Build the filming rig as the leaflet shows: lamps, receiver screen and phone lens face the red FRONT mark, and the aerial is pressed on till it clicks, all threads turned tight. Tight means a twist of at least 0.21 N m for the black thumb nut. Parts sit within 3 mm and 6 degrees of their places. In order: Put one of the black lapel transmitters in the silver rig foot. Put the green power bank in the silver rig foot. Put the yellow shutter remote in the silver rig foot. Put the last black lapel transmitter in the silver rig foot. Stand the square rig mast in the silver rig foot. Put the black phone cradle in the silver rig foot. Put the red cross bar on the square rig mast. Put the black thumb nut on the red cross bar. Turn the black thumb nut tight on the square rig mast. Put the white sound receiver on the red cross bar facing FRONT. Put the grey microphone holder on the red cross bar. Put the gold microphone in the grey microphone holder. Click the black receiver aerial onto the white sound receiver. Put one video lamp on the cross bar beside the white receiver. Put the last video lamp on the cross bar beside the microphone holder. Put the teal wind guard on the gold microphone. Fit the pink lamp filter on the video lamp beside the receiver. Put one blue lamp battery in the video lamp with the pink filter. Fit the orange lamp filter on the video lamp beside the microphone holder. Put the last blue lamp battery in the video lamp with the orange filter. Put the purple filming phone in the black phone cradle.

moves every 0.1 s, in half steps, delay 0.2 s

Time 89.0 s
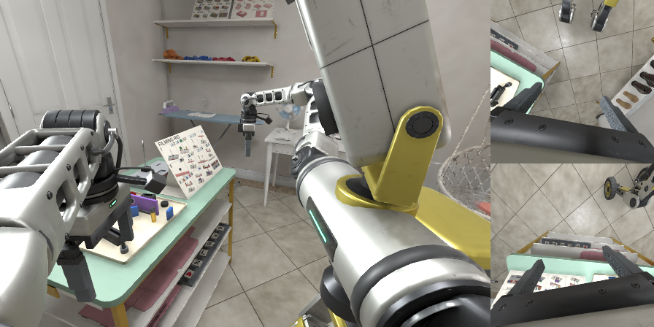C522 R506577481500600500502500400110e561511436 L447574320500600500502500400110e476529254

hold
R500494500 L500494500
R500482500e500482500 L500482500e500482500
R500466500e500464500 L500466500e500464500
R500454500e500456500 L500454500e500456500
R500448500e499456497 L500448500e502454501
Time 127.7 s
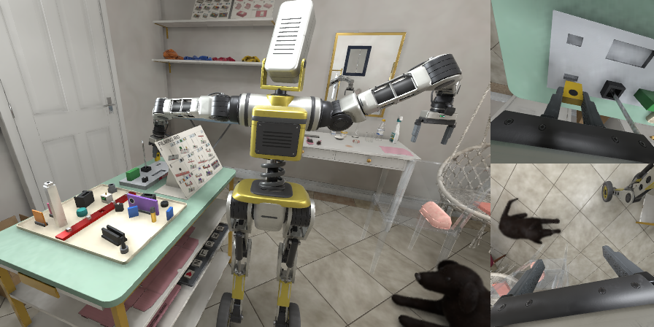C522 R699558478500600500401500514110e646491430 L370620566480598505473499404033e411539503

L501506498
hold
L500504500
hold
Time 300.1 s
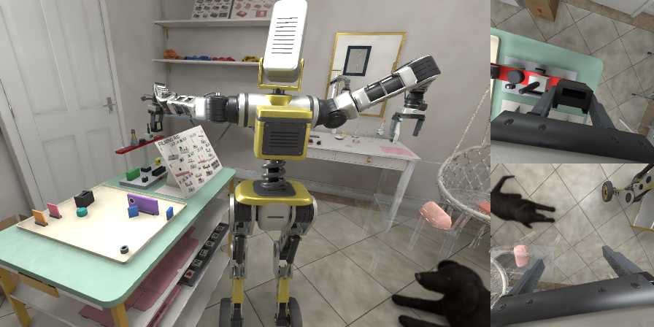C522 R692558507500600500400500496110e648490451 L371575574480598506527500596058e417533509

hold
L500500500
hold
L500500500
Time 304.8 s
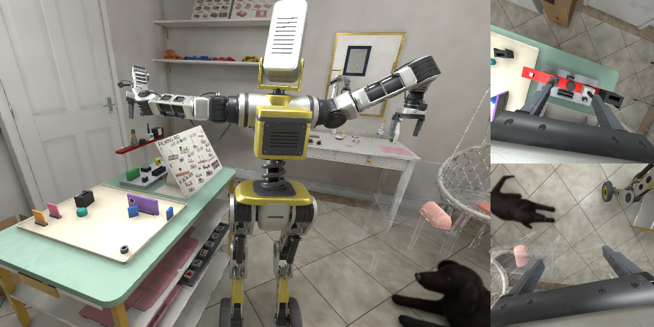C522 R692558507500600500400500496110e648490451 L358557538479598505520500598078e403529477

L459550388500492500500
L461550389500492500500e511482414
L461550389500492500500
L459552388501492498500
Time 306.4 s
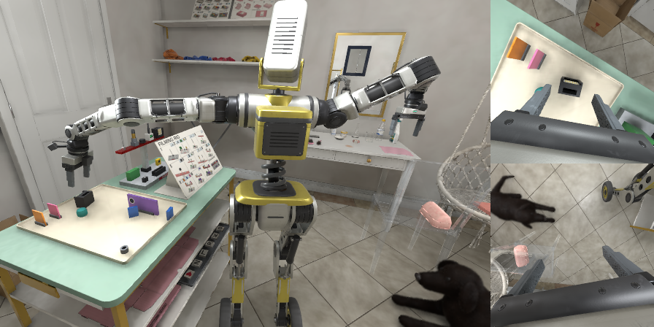C522 R692558507500600500400500496110e648490451 L330613459479598501502499600078e405533438

L500514500
hold
hold
hold
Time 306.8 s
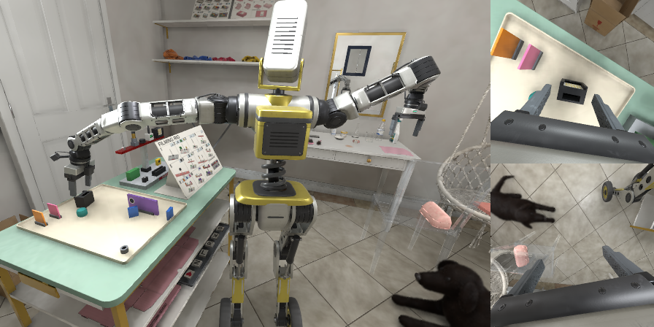C522 R692558507500600500400500496110e648490451 L330621458479598501502499600078e404536442

L502512501
L501522503e500518507
L499522502500502500500e506538497
L501526498e513556489
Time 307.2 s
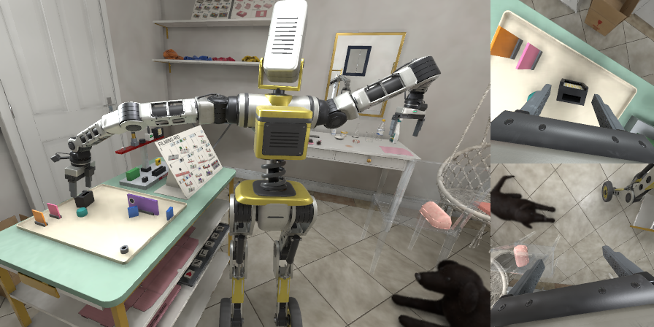C522 R692558507500600500400500496110e648490451 L330623459479598501502499600078e404537442

L503530499498500499500e512556500
L502528501e509544508
L502520501e505528507
L500514500e506518506
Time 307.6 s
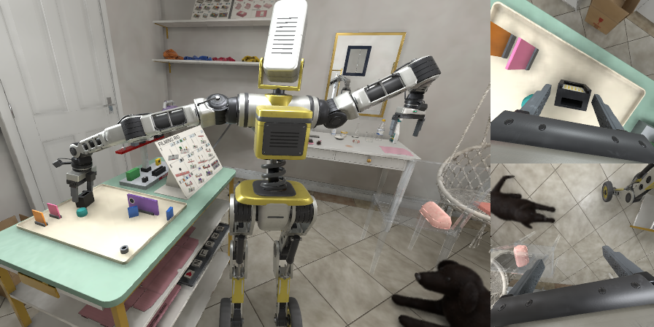C522 R692558507500600500400500496110e648490451 L330629459480598501503500600078e406547442

L500508500
hold
hold
L500498500500500500460
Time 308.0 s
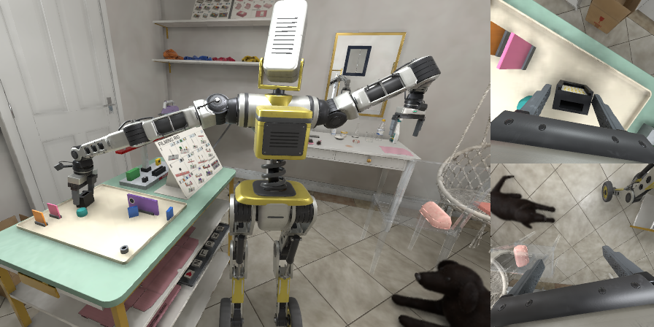C522 R692558507500600500400500496110e648490451 L330632459480598500503500600078e407552444

L500498500500500500460
L499500502500500500460
L500500500500500500490
L500500500500500500490
L500500500500500500490
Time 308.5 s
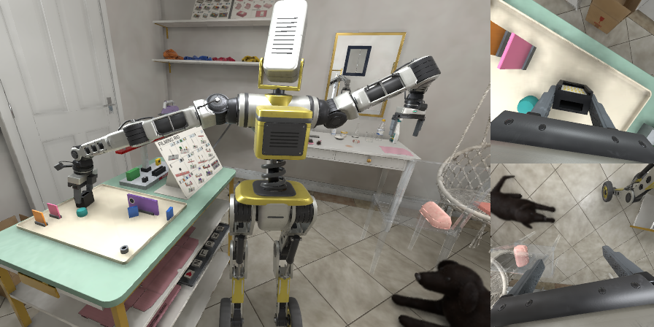C522 R692558507500600500400500496110e648490451 L330631459480598500503500600058e407552444

hold
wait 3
L501486503
L501470503500502500500e505492480
L503448506500514500500
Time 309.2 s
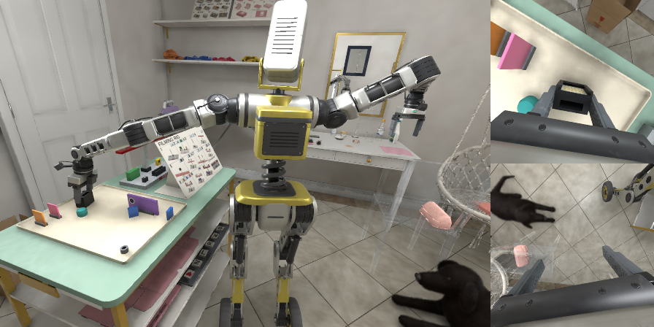C522 R692558507500600500400500496110e648490451 L330631459480598500503500600058e407552444

L507432516500530500500
L512428530500554500500
L517432542500572500500
L519436546501578498500
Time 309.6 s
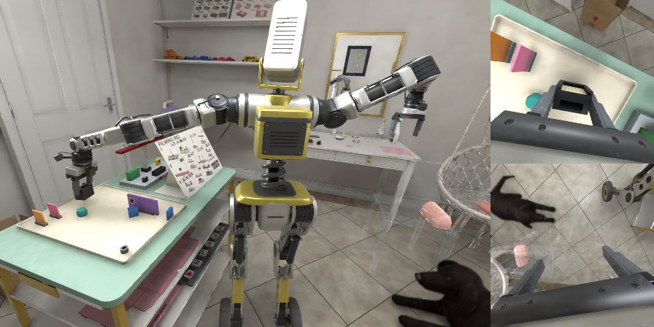C522 R692558507500600500400500496110e648490451 L331621461479598503515500599058e408547437

L519440546501580498500
L519440546500582500500
L521438547500582500500e494490510
L522438545501582498500e492490518
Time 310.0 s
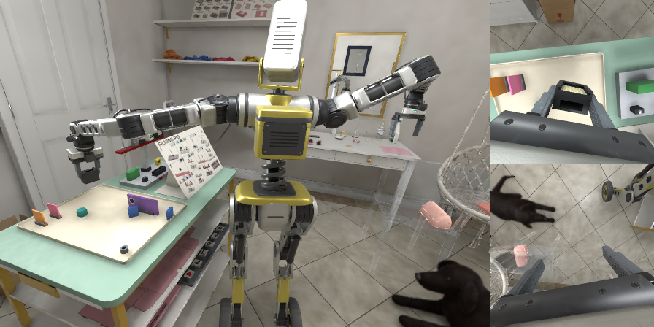C522 R692558507500600500400500496110e648490451 L335606471485598514567500574058e408541433

L522438545501582498500e490486524
L521440543500582500500e486482531
L521440543500582500500e485478538
L521442543500584500500e485480545
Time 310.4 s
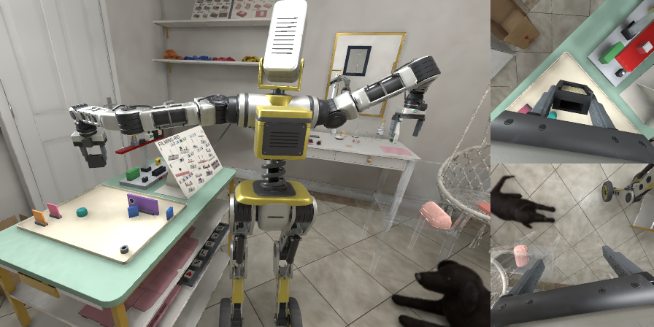C522 R692558507500600500400500496110e648490451 L340592481496598520598500520058e406539437

L521444543500584500500
L523450544500584500500
L523458544500588500500
L521466543500590500500
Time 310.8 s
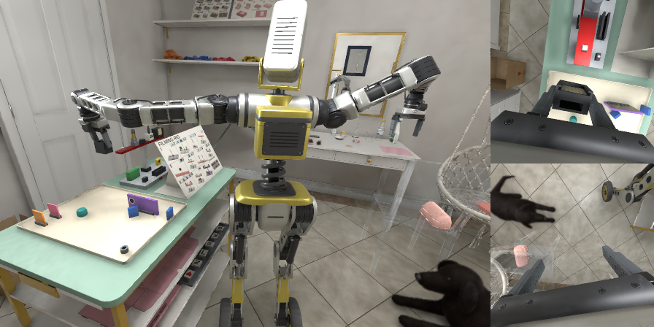C522 R692558507500600500400500496110e648490451 L344579490509598519591500458058e403534446

L521474543500590500500
L521482543500590500500
L520490542500590500500
L517496538500582500500
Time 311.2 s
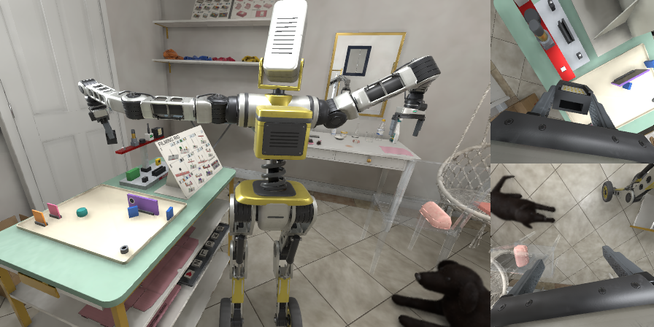C522 R692558507500600500400500496110e648490451 L349571500519598510543500410058e401529460

L516504532500568500500
L509520519500546500500
L504532509500524500500
L502526504500510500500
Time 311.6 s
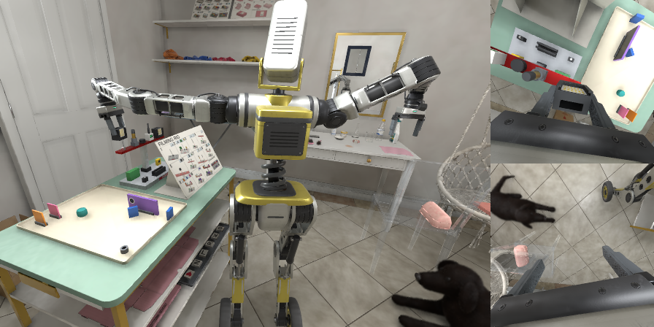C522 R692558507500600500400500496110e648490451 L354570508521598497483500401058e402527471

L499516502
L500508500
L500506500
L500504500
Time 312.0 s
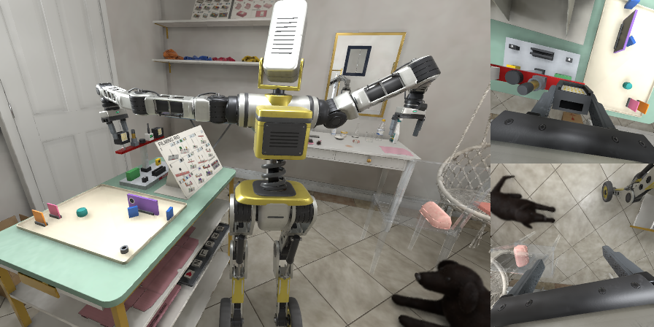C522 R692558507500600500400500496110e648490451 L354576509520598494472500404058e402528471

L500502500
hold
L500500500
hold
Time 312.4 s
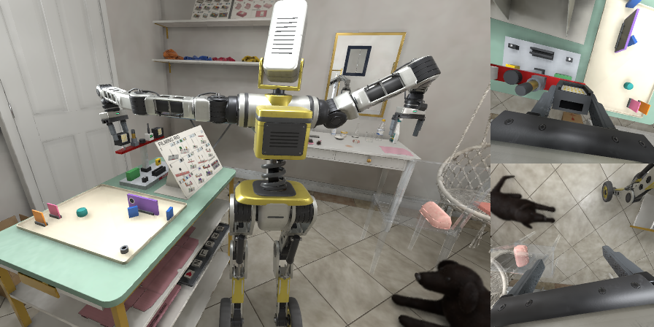C522 R692558507500600500400500496110e648490451 L354577509520598494472500404058e402529471

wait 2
L500504500
L502508501
L500510500
L500510500
L500510500
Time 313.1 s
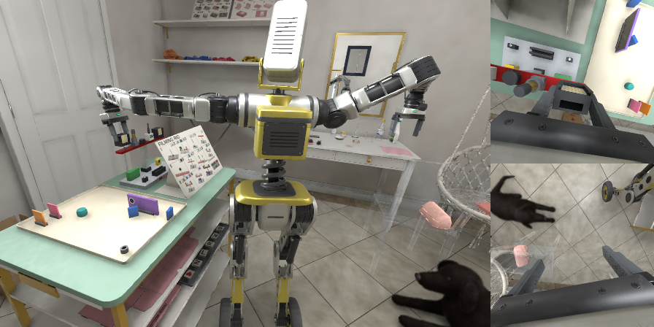C522 R692558507500600500400500496110e648490451 L354578510520598494472500404058e402529471

L500510500
L500510500
L500510500
L500512500
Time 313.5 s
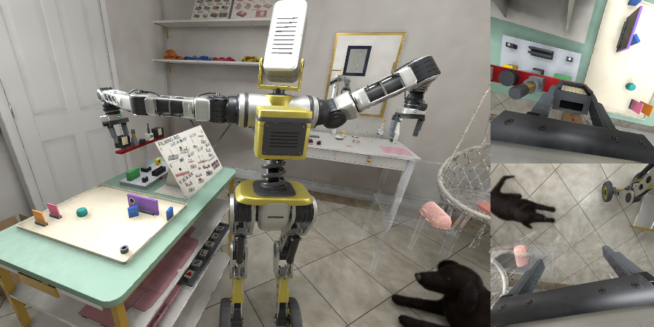C522 R692558507500600500400500496110e648490451 L354580510520598494472500404058e402529471

L500512500
L500510500
L500508500
L500506500
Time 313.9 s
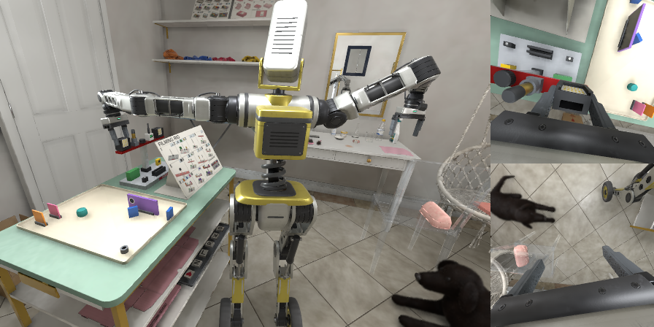C522 R692558507500600500400500496110e648490451 L354583510520598494472500404058e402530471

hold
hold
L500502500500500500510
L500502500500500500507
hold
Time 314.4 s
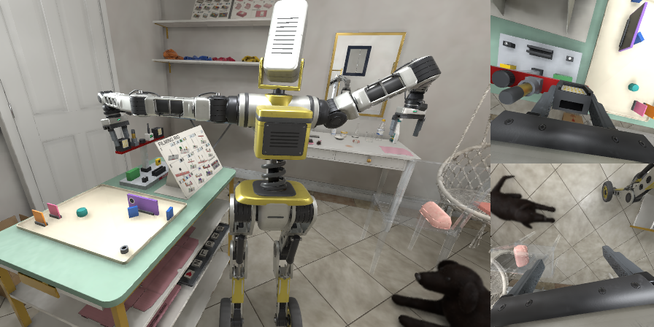C522 R692558507500600500400500496110e648490451 L354584510520598494472500404058e401530471

L500500500
hold
hold
L500488500
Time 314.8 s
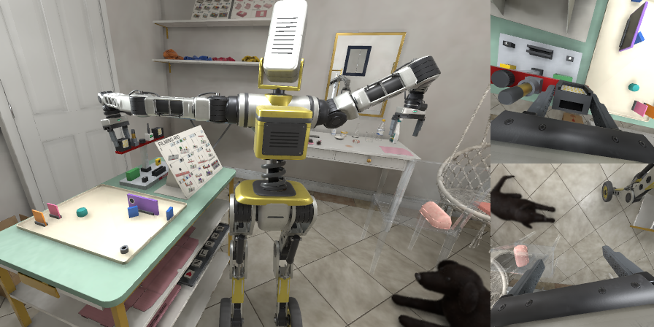C522 R692558507500600500400500496110e648490451 L354584510520598495472500404065e401530470

L500472500
L500450500
L500434496499498502491
L497440482501494503500
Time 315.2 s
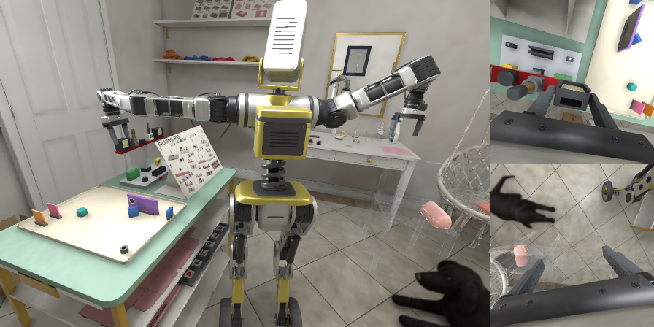C522 R692558507500600500400500496110e648490451 L354580510520598494472500404065e401530470

L493458461501490505500
L486484434501482510500
L483506411503476515500
L480526400502474517500
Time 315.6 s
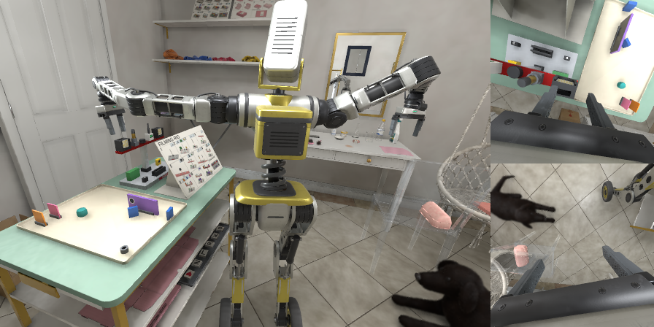C522 R692558507500600500400500496110e648490451 L353568504517598497478500403056e401528466

L481542398502472517500e520522398
L482558404500474516500e525524410
L483570407500476516500e529526419
L482576408501476514500
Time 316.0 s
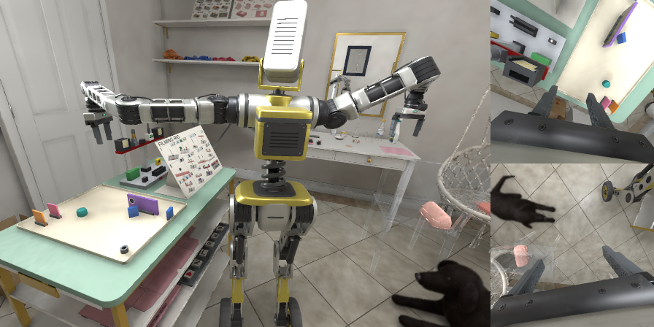C522 R692558507500600500400500496110e648491451 L348576482504600500498500400056e404532443

L484578409499476513500
L484576412498476515500
L483578411496478514500e529526459
L483578411496478514500e526530467
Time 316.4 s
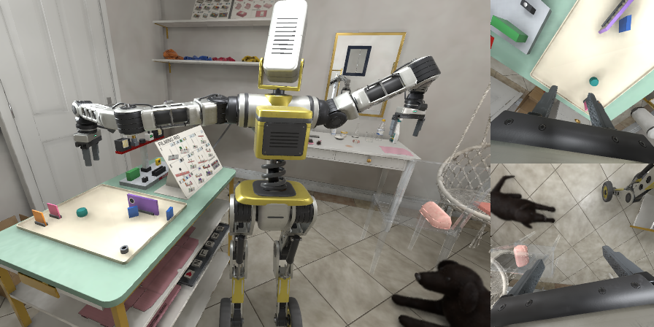C522 R692558507500600500400500496110e648490451 L345593461493600499517500401056e410537427

L484580416496478514500e524532475
L489584436496482511500e516534489
L493586457498488508500e509536501
L495572476e501532510
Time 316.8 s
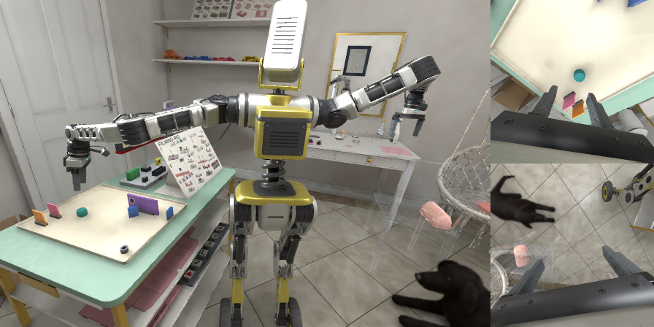C522 R692558507500600500400500496110e648490451 L341611442483598494533500406056e416543420

L499552490499498502500e497524512
L498528499
L500512500
hold
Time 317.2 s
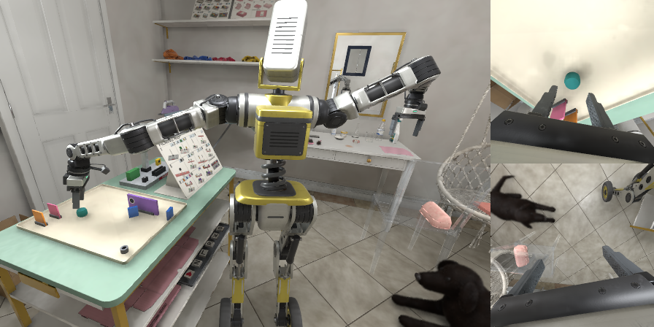C522 R692558507500600500400500496110e648490451 L340625438481598492537500407056e417550421

hold
hold
L501512503
L501526505
L501540505
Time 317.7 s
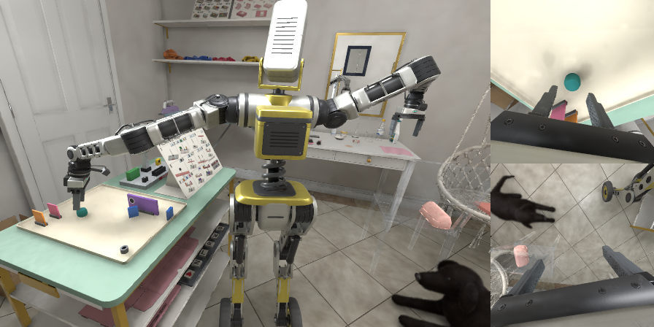C522 R692558507500600500400500496110e648490451 L340626438481598492537500407056e417550422

L501546503
L500534500
L500518500
hold
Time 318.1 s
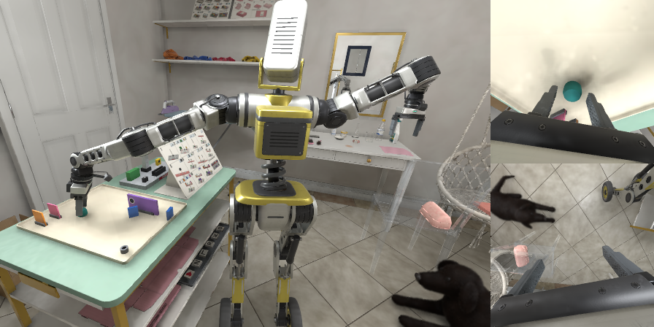C522 R692558507500600500400500496110e648490451 L341634439481598492537500407056e416554425

hold
L500500500500500500460
L500500500500500500460
L500500500500500500460
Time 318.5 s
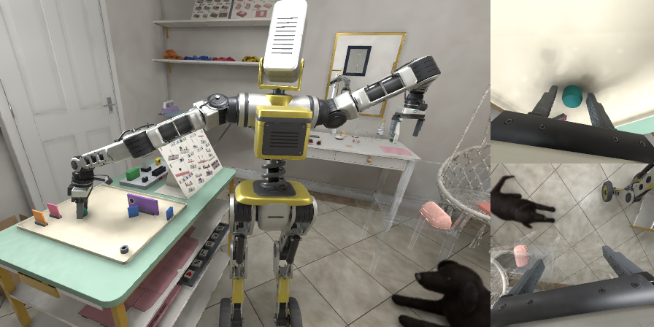C522 R692558507500600500400500496110e648490451 L341636439481598492537500407056e416555426

L500500500500500500490
L500500500500500500490
L500500500500500500490
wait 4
L502486501
L502468504500502500500
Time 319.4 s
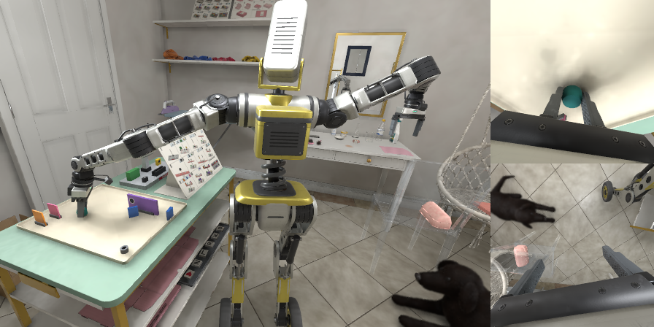C522 R692558507500600500400500496110e648490451 L340636439481598492537500407035e416555426

L504444514500504500500e503476479
L506422529500508500500e503468476
L508410553500514500500e499460481
L514404575501520498500e492460493
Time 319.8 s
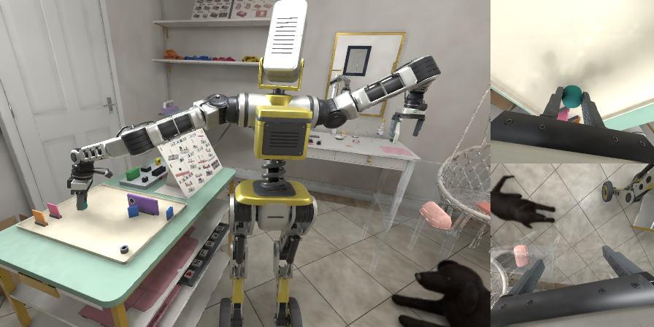C522 R692558507500600500400500496110e648490451 L341627441480598493535500406035e416552423

L517402586501522498500e490462501
L517404589500524500500e485466510
L517406589498524499500e482472519
L517404589498524499500e479478527
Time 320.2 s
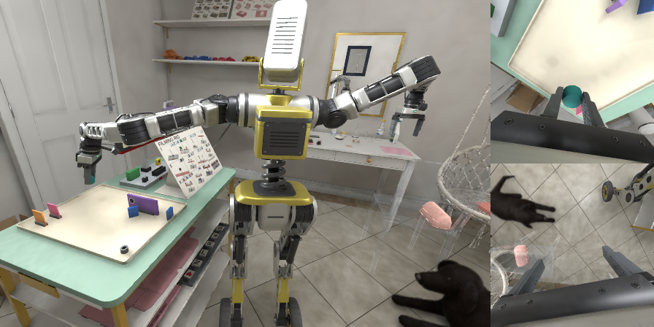C522 R692558507500600500400500496110e648490451 L344606458479598496520500402035e416543420

L517404589500524500500
L516404588501522498500
L516406591501524498500
L517410593500524500500e472486560
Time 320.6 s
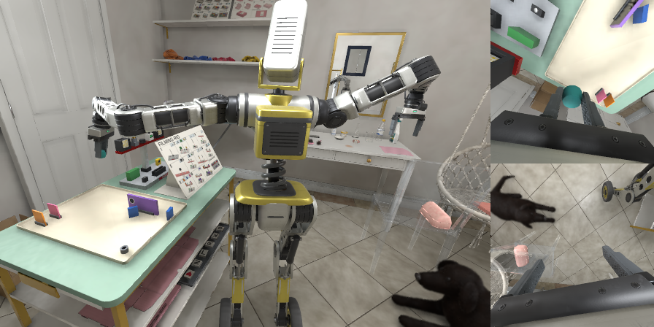C522 R692558507500600500400500496110e648490451 L348584477479598499502500400035e411537425

L518420599500526500500e470486571
L520430604500528500500e474486580
L522448613500530500500
L522462617500530500500
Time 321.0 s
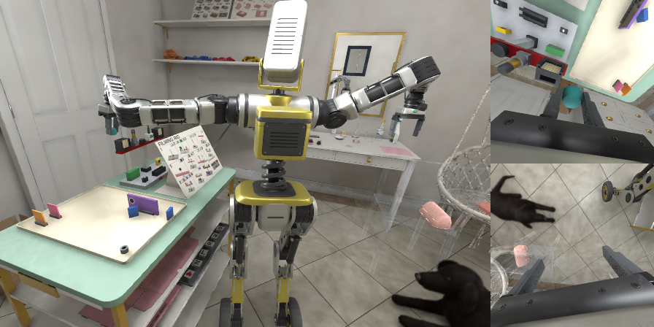C522 R692558507500600500400500496110e648491451 L352565499480598504482500402035e405533439

L522482605500528500500
L518496587502524501500
L510516554502514501500
L505532526500506500500
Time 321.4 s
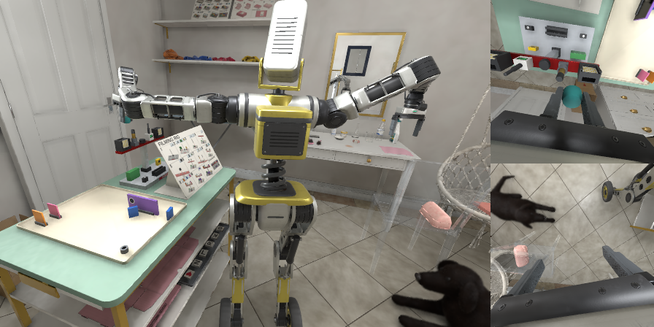C522 R692558507500600500400500496110e648490451 L357558523481598508461500408035e401529458

L502528508500504500500
L501516503
L500510500
L498508499
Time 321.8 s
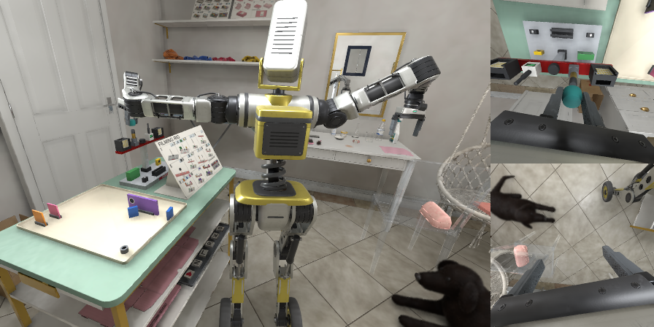C522 R692558507500600500400500496110e648490451 L359563528482598509456500410035e401529462

L498506499
hold
hold
hold
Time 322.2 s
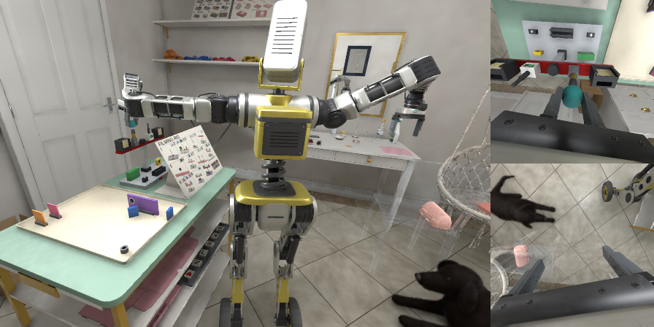C522 R692558507500600500400500496110e648490451 L358565528482598509456500410035e401529461

hold
L500502500
L502506501
L503508499
L501510498
L500510500
L500510500
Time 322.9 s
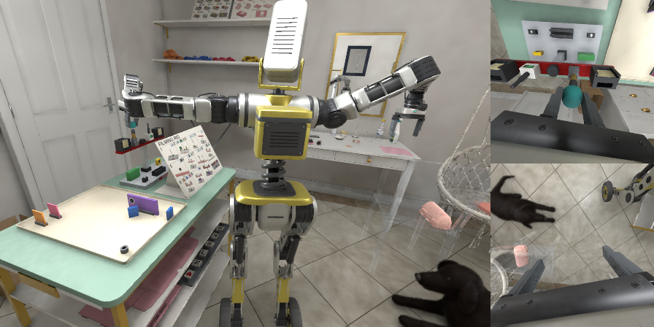C522 R692558507500600500400500496110e648490451 L359566528482598509456500410035e401529461

L500510500
L500510500
L500510500
L500510500
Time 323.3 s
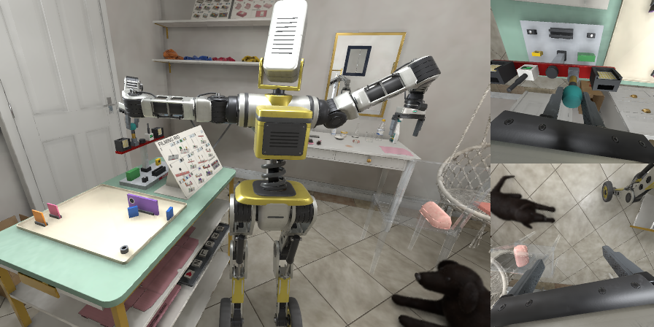C522 R692558507500600500400500496110e648490451 L359568528482598509456500410035e401529460

L500510500
L500510500
L500510500
L500510500
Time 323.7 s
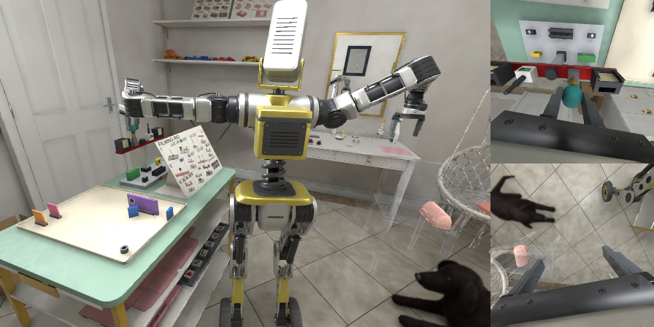C522 R692558507500600500400500496110e648490451 L359570528482598509456500410035e401529460

L500510500
L500510500
L500508500
hold
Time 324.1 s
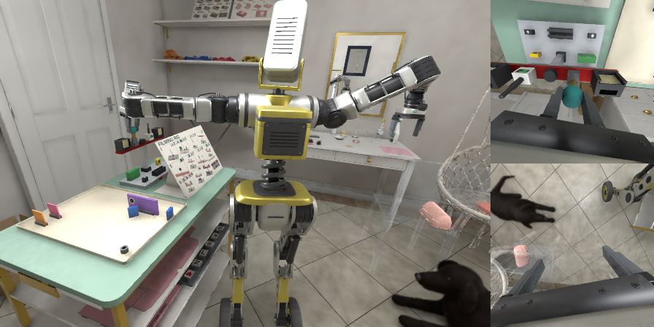C522 R692558507500600500400500496110e648490451 L359572528482598509456500410035e401529460

hold
L500502500500500500510
L500502500500500500509
hold
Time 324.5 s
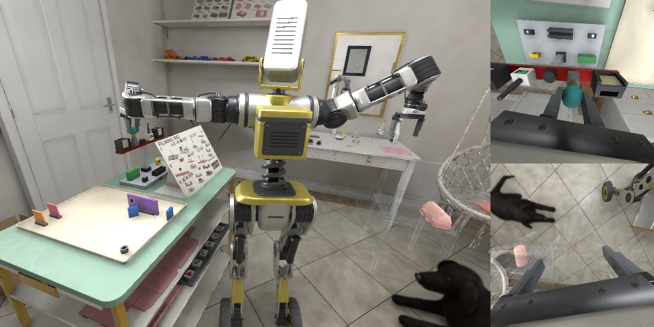C522 R692558507500600500400500496110e648490451 L359573528482598509456500410035e401529459

hold
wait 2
L500488500
L500470500
L498444499500498500500
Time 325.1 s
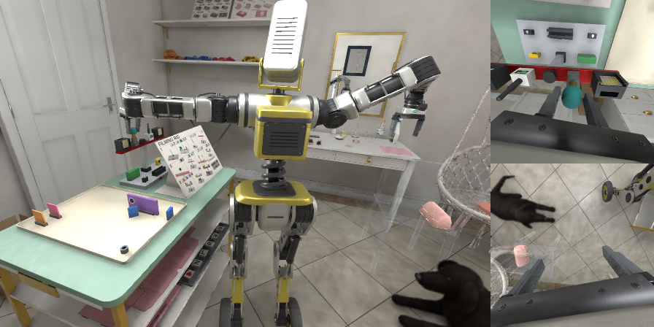C522 R692558507500600500400500496110e648490451 L359574528482598509456500410044e401529459

L497426494498494499481
L495430481498482496500
L490450466498468492500
L482484448497452489500
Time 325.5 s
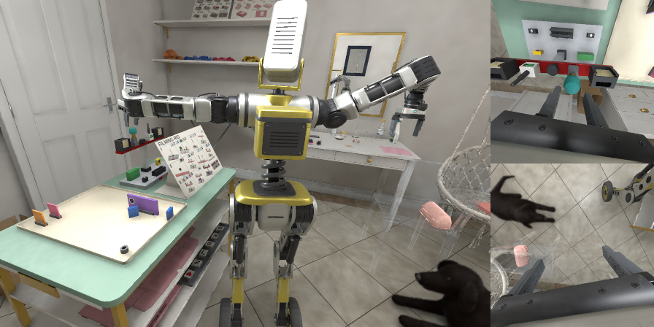C522 R692558507500600500400500496110e648490451 L358562528482598509458500409029e401528462

L477516436497438485500
L476534430498432483500
L477540429501432482500
L476540430503432483500
